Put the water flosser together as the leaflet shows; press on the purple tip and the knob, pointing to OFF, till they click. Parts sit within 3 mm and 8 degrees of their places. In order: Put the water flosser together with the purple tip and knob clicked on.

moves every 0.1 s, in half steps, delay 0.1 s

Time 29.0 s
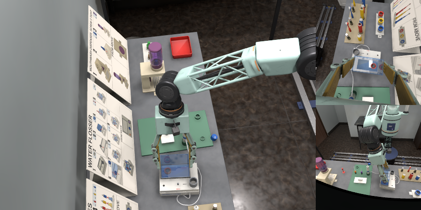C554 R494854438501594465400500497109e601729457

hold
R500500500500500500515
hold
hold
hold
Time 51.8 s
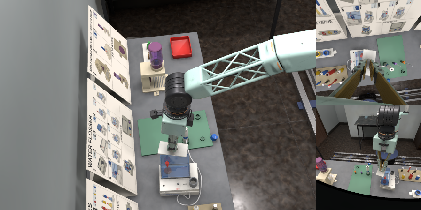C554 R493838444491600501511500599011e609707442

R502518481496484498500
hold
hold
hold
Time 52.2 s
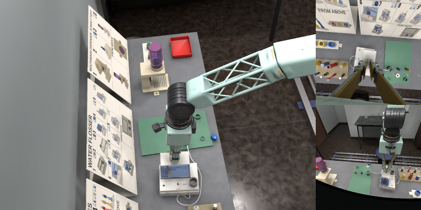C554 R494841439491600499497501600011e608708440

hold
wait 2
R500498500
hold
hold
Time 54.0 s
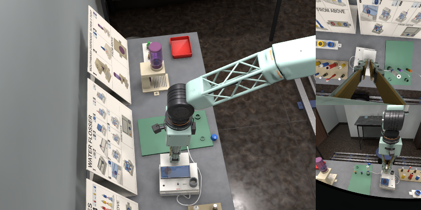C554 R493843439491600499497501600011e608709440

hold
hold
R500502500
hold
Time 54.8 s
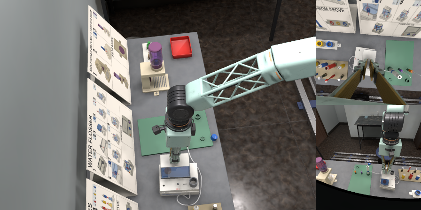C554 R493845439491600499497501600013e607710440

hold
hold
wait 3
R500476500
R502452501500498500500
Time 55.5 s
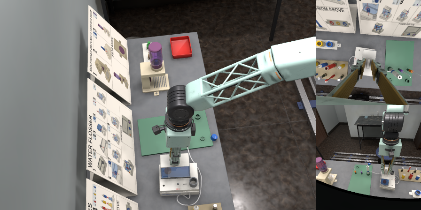C554 R493845439491600499497501600024e607710440

R507428505499496502500
R514428513499490502500
R543456536500472504500
R567490560500454509500
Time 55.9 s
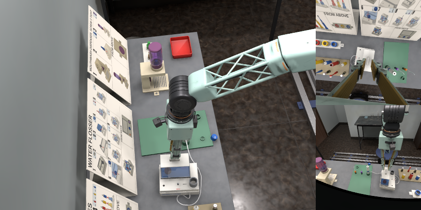C554 R495833440490599498493501600024e612701441

R583518574501446512500
R583528574501446512505
R578534565502448510500
R569538561503452508508
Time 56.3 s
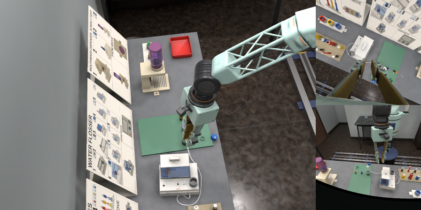C554 R510835454482598495458497591024e622684451

R563542556505454509500
R558544552505458509500
R554544546505460509503
R548544541506464507500
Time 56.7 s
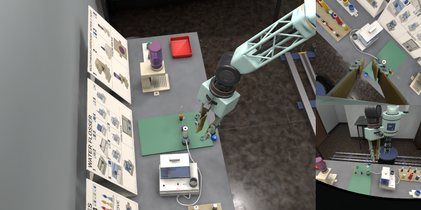C554 R524843466476597491431489571032e627679461

R541544536508466508500
R536544531508468508500
R533546530506470507500
R530546526506472507503
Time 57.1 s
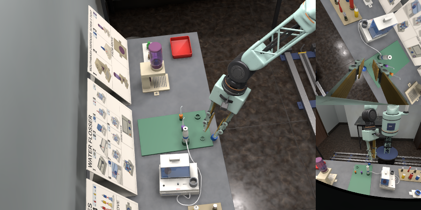C554 R533853474472595488416481551035e628679468

R526546520505474509500
R521546518505476509500
R517544516506478507500
R512544512506478507500
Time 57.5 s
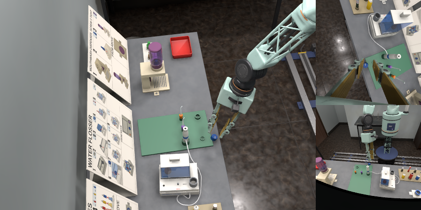C554 R538862479468594486409474533038e627683475

R508530506504484506500
R505512504
hold
hold
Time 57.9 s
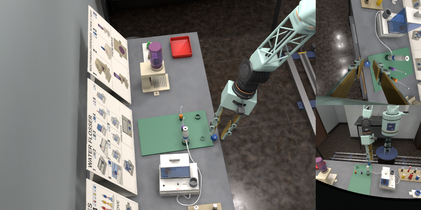C554 R540869480466593485407470521038e625687478

hold
hold
hold
hold
R499508497503504503500
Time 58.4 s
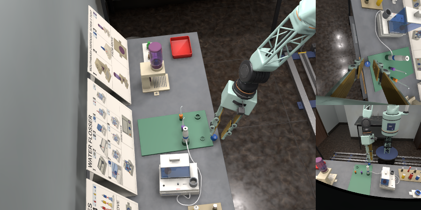C554 R540869480466593485407470522038e625687478

R497514497506506507500
R499522497508506506500
R492530503505504502500
R488538503
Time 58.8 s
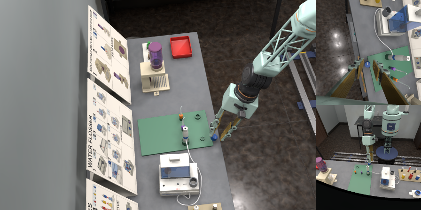C554 R540871480463592489409466524038e624688476

R487532505
R492520503
R495506502500502500500
hold
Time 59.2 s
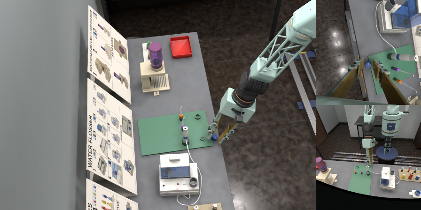C554 R538878481463592490409466524038e620694476

R498498499
hold
hold
hold
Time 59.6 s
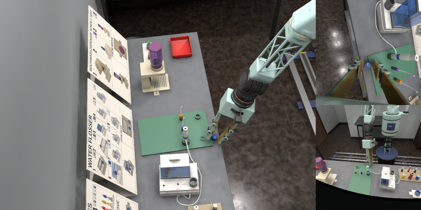C554 R537878481463592490409467525038e620694476

hold
R500500500500500500462
hold
hold
hold
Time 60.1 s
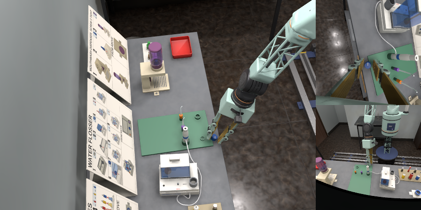C554 R537878481463592490409466525037e620694476

hold
hold
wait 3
R500498500
R501482498
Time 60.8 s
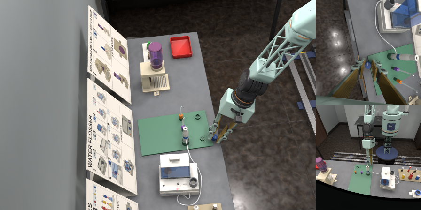C554 R537878481463592490409466525026e620694476

R503466499501500503500
R503454497
R501452494500498500500
R498454484500498496500
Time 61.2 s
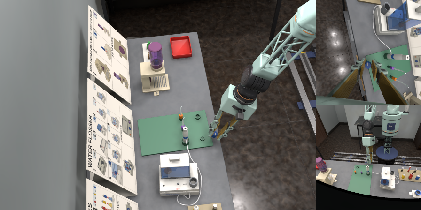C554 R537871480462592490410465525026e623689475

R497458477499498493500
R494462473501500492500
R495462472501498492500
R492458459501498492500
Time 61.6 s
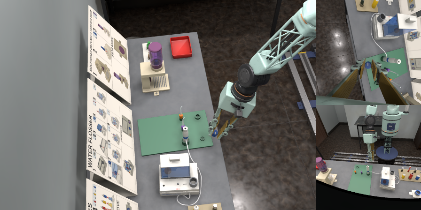C554 R537861476466593490408469523026e626683471

R488456449500498491500
R485454441500498489500
R478452431500498489500
R468450420501498487500
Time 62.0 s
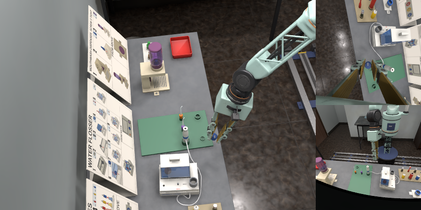C554 R534852464472595490406474522026e628678463

R459450414500496485500
R450458415500496485500
R442464418499496487500
R435468419499496488500
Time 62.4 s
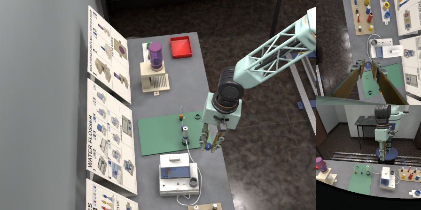C554 R525842447483598491403485519026e627678450

R429474423499496488500
R420480428498498490500
R417486435498498490500
R417494441498496490500
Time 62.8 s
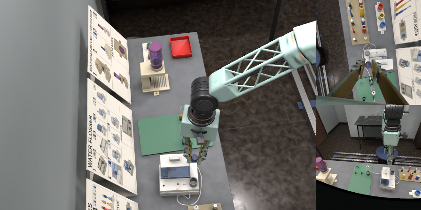C554 R510836431493599492402495518026e619689440

R424512453499496493500
R439528464497498497500
R463546479497500501500
R485560494
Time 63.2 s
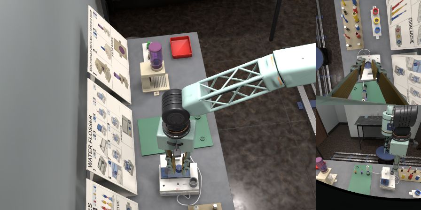C554 R496838422500600492401502516026e607711434

R498566499
R501564503
R500564500
R500562500
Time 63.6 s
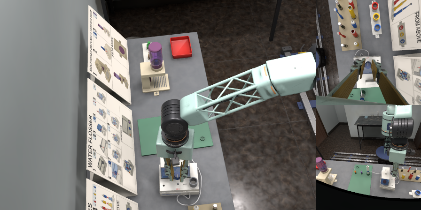C554 R495851422499600491401501516026e604718434

R500554500
R500544500
R500524500
hold
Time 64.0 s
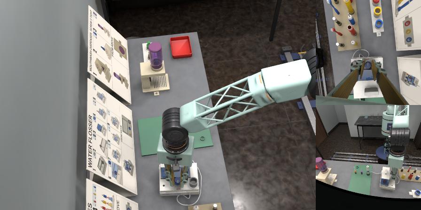C554 R495862422499600491401501516026e602725434

hold
hold
hold
hold
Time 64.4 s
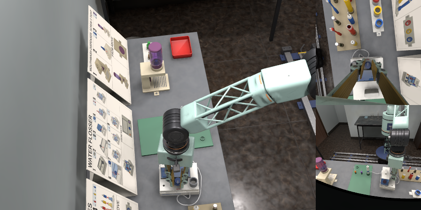C554 R495862422499600491401500516026e602725434

hold
R500502500501500498500
R500506500505502498500
R500510500507502499500
R500512500
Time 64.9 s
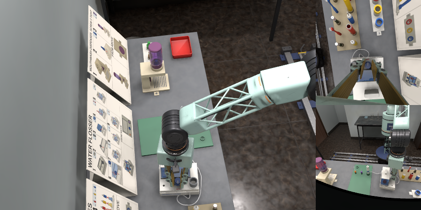C554 R495863422500600493401501517026e601726434

R499510502
R500510500
R500510500
R500514500
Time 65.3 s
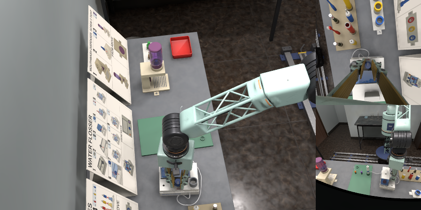C554 R496865422499600495401500517026e601727432

R500512500
R500510500
R500514500
R500518500
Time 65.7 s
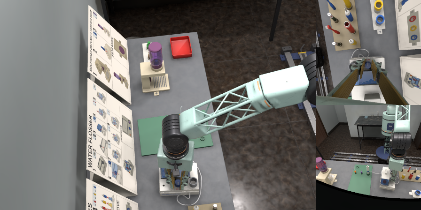C554 R496866422500600495401501517026e601728432

R500522500
R500526500500500500500
R498502499
hold
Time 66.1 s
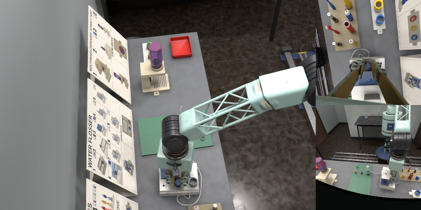C554 R496867422501600495401501517026e600729432

R500502500
hold
hold
hold
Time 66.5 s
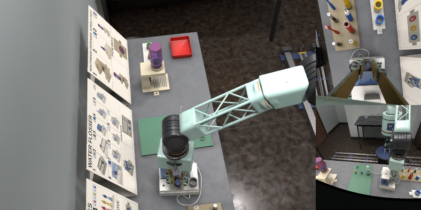C554 R495867422500600495401501517026e601729432

R500502500500500500510
R500502500500500500509
hold
hold
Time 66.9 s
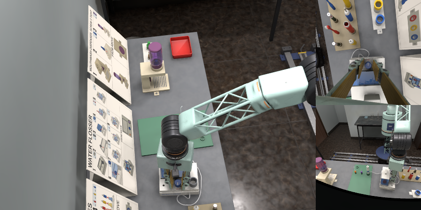C554 R495867422500600495401501517036e600729432

hold
hold
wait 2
R500482500
R500462500
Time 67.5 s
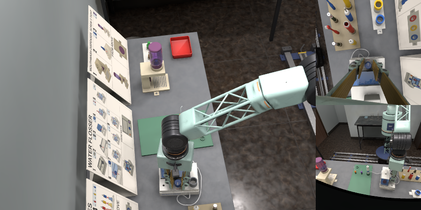C554 R495867422500600495401501517035e601729432

R500436500
R500422500
R502412501
R502412501
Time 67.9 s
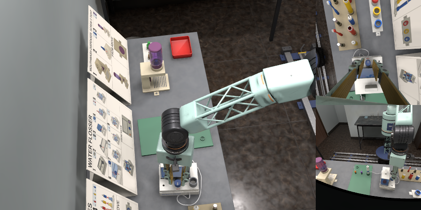C554 R495855422499600495401500517035e603721432

R501416503501502498500
R501422512501508498500
R507446544500530500500
R512472582501554503500
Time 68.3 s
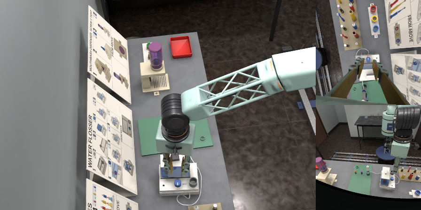C554 R496837423499600495402500519035e607711433

R518494604498566504500
R519500605498570505504
R520508603498570505500
R518514602499568506505
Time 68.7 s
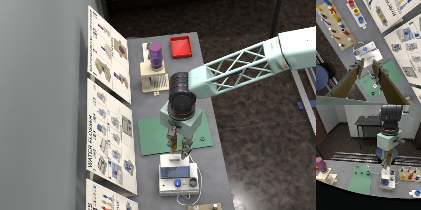C554 R499834442494600496420498560035e612701444

R516520601498568505500
R517524599497568507500
R517534595497566507500
R517540584495562507500
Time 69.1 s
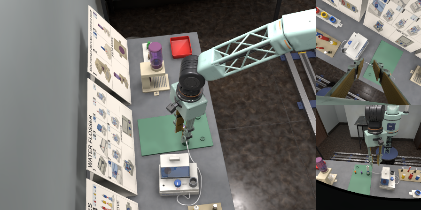C554 R502838464487599497460497592040e615696455

R512540562496548505500
R507532538498534505503
R502518514501516503500
hold
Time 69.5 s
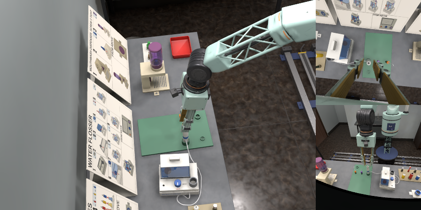C554 R505846478483598498496501600040e616696463

R500498500
hold
R500500500500500500500
hold
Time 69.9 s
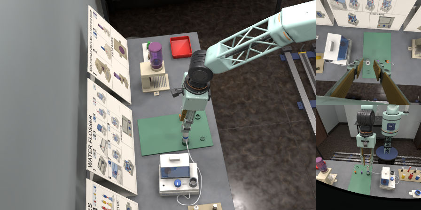C554 R505847478482598499498500600043e616696463

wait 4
R498516499
R498532499500502500500
R500550500
R503552499502502501500
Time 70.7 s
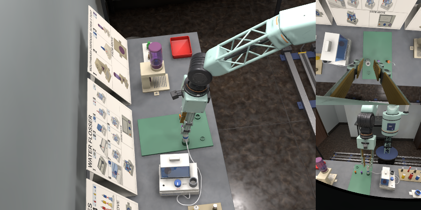C554 R505851478483599499499500600043e615699463

R500550500
R498544499
R500530500500500500500
R502518501
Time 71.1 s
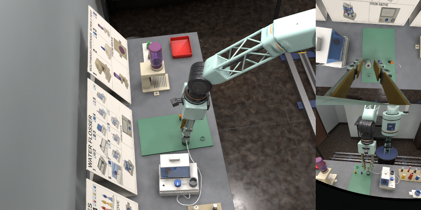C554 R505861478483599500499500600043e612705463

R500510500
hold
hold
hold
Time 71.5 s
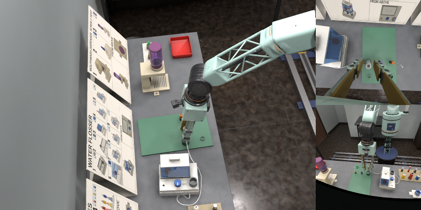C554 R505863478483599500499500600043e611706464

hold
R500500500500500500460
R500500500500500500460
R500500500500500500460
R500500500500500500461
hold
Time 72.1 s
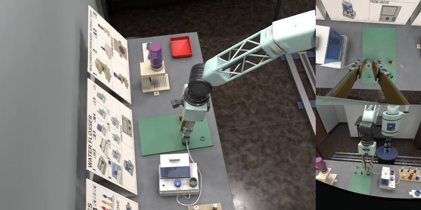C554 R505863478483598500499500600026e611706463

hold
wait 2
R500482500
R500462500
R503446499
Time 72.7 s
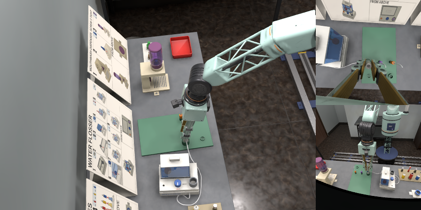C554 R505862478483598500499500600022e611705463

R503446497501496498500
R520450485502482496500
R542456470501466494500
R557466455501450494500
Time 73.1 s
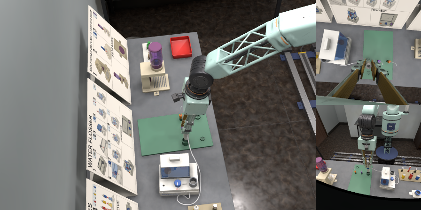C554 R507851477483599500494499600022e615698462

R565476448501438494500
R565484441500432491500
R562486438500430491500
R554488432497430492500
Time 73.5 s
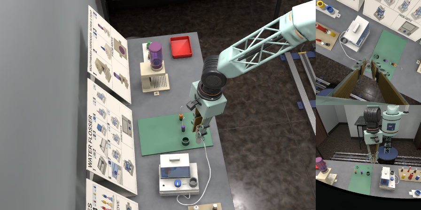C554 R519845466486599495453497588022e622686458

R546486426496430494500
R535484421495430496500
R519484417495430498500
R500482415493430497500
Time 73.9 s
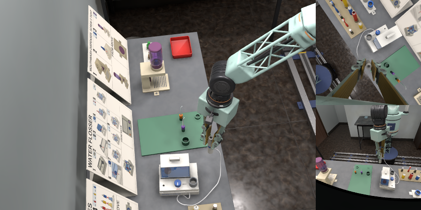C554 R529842451492599490416499554022e625681452

R482482418492432499500
R460484421491442500500
R442488428493456501500
R422500444495476502500
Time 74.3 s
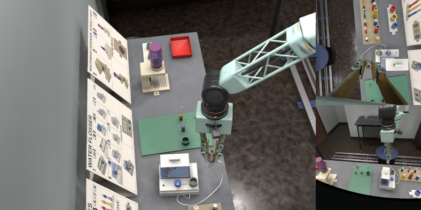C554 R527838434499599484400501509022e622684445

R411516459
R436532476
R469542491
R492530499
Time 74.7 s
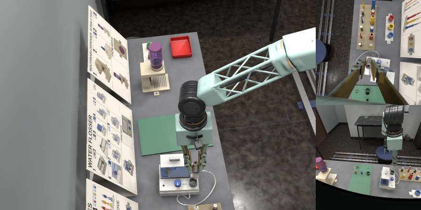C554 R512840425503598483400503497022e613700440

hold
hold
hold
hold
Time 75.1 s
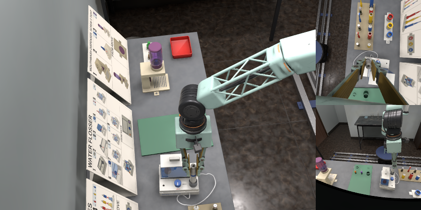C554 R511844424500598482400500498022e612700440

hold
hold
R500502500
R500506500500498500500
R500510500500496500500
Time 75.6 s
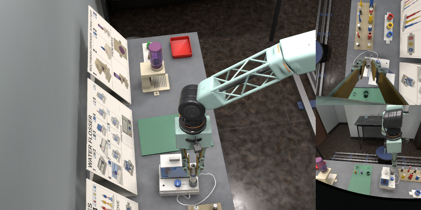C554 R511844424500598482400500498022e612701440

R500512500
R500512500
R500510500
R500510500
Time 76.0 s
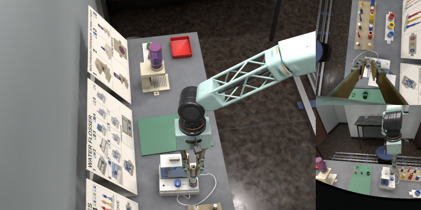C554 R511846424501598482400500496022e611702440

R500510500
R500512500
R500512500
R500510500501500498500
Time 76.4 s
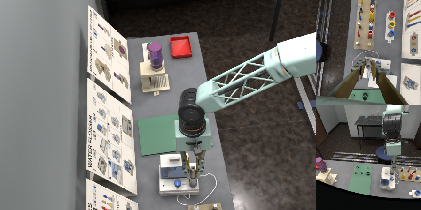C554 R511849424501598482400500496022e610703440

R500510500
R500510500499500497500
R500512500499500497500
R499510502
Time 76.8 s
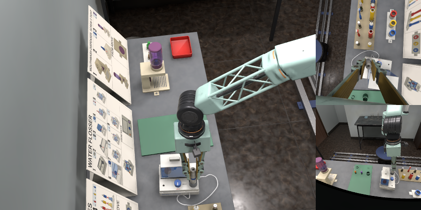C554 R511851424502598482400501496022e609706440

R500506500
hold
hold
R500500500
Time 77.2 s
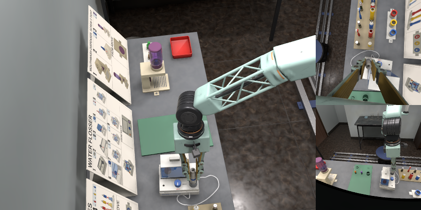C554 R510852424502598482400502496022e609707440

hold
hold
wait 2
R500500500501500498513
hold
